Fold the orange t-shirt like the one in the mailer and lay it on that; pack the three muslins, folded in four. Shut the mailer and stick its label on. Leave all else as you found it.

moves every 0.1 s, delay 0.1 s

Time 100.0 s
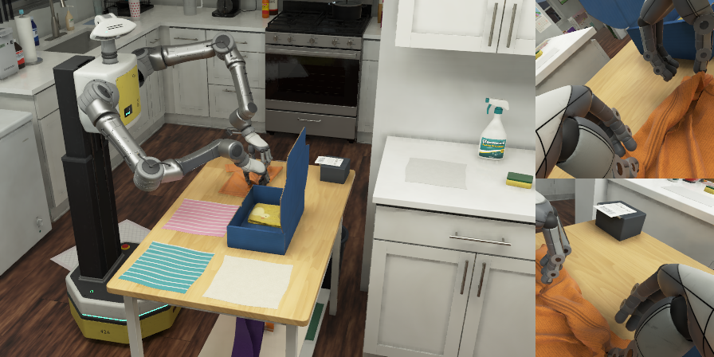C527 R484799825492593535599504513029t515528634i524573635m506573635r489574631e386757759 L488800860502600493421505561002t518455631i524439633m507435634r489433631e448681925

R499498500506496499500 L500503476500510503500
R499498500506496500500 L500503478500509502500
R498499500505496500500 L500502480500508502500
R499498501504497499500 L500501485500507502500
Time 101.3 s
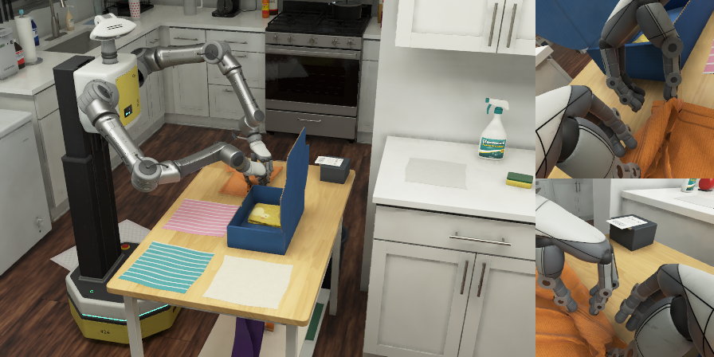C527 R484798825489588546597500522029t515528634i524573635m506573635r489574631e385757758 L488802845493600494435500576016t516465634i525434636m507434636r489433631e442680899

hold
L499499502
hold
hold
hold
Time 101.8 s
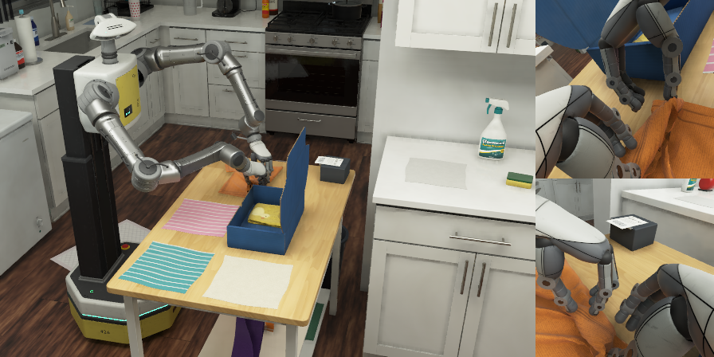C527 R484798825489588546597500522029t515528634i524573635m506573635r489574631e385757758 L488802845493600494435500576016t516465634i525434636m507434636r489433631e442680899

L499502501
L499504501
L498507501
L498509500
L499511500
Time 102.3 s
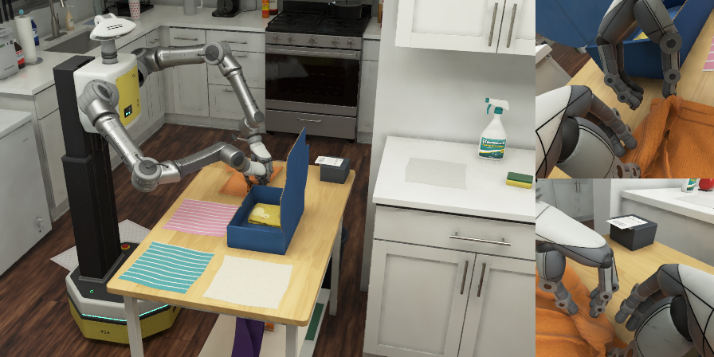C527 R484798825489588546597500522029t515528634i524573635m506573635r489574631e385757758 L488805845493600494435500576016t516465634i525434636m507434636r489433631e442683899

L499511501
L499511501
L499510500
L499508500
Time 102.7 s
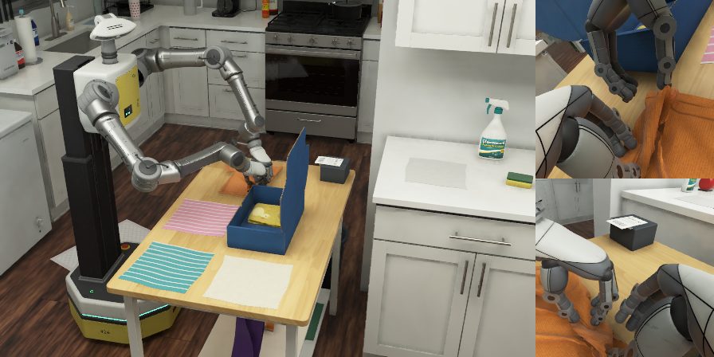C527 R484798825489588546597500522029t515528634i524573635m506573635r489574631e385757758 L488810845493600494435500576015t516465634i525434636m507434635r489433631e443687899

L498508501
Li500498500m500498501
R500500501 L499508501
Lm500497501
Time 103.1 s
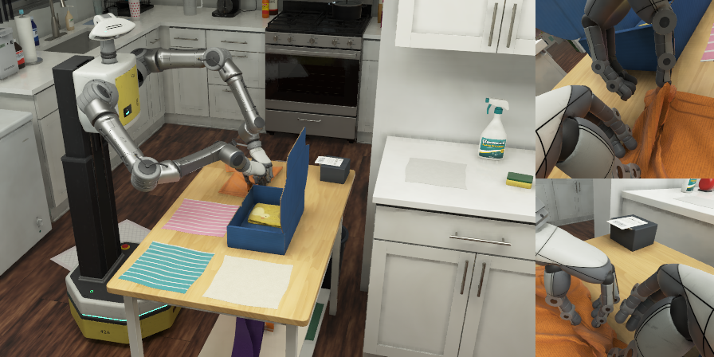C527 R484798826489588546597500522029t515528634i524573635m506573635r489574631e385757758 L488810844494600494435500576015t516466634i525434635m506435635r489433631e443688898

hold
Lt500499500
Lt500498501m500496502
R500499500 Li500498501
